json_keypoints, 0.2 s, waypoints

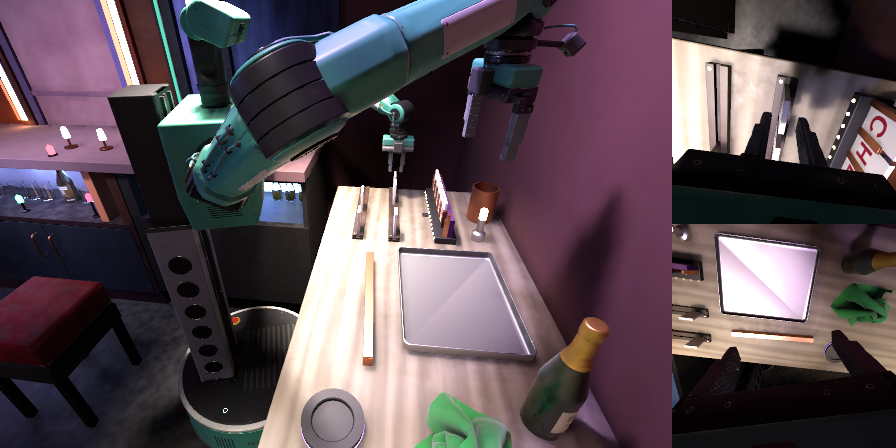R 550 -423 430, 0 0 -100, 0 -100 0, 110. L 626 208 115, 0 1 -100, 95 -30 0, 30. Base. Camera 207 -924 614, 14 84 -53, 99 -17 -1
{"right": {"points": [550.1, -423.0, 549.6, 549.8, -357.8, 429.7, 549.8, -487.8, 429.5]}, "left": {"points": [626.1, 207.1, 235.0, 649.6, 200.4, 114.9, 602.2, 215.6, 115.1]}, "base": [0.0, 0.0, 0.000]}

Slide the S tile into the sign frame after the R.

{"right": {"points": [550.0, -422.9, 549.6, 549.8, -357.7, 429.7, 549.9, -487.7, 429.5]}, "left": {"points": [624.6, 206.8, 218.3, 642.8, 201.5, 98.3, 606.9, 213.4, 98.3]}, "base": [0.3, 0.2, 0.000]}
